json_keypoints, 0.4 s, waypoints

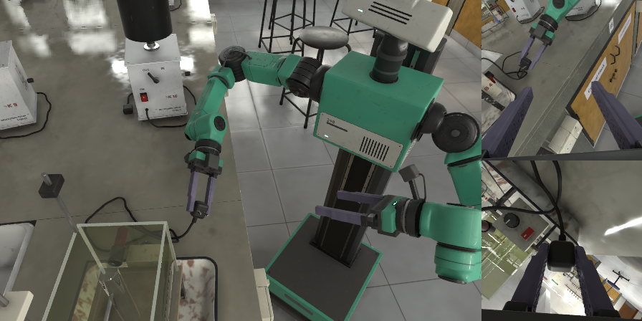R 517 -218 995, 78 47 -40, -62 52 -59, 35. L 388 55 1101, 0 -90 -43, -95 13 -27, 80. Camera 868 176 1665, -57 -43 -70, -61 79 1
{"right": {"points": [423.4, -274.9, 1043.3, 534.4, -232.8, 1010.9, 500.6, -204.0, 978.7]}, "left": {"points": [387.2, 163.4, 1152.5, 339.8, 61.6, 1087.1, 435.3, 48.9, 1114.1]}}

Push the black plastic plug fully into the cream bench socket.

{"right": {"points": [399.2, -202.3, 1028.0, 504.5, -149.1, 996.4, 475.5, -115.9, 987.7]}, "left": {"points": [386.9, 164.0, 1152.4, 339.6, 62.1, 1087.1, 435.0, 49.4, 1114.2]}}
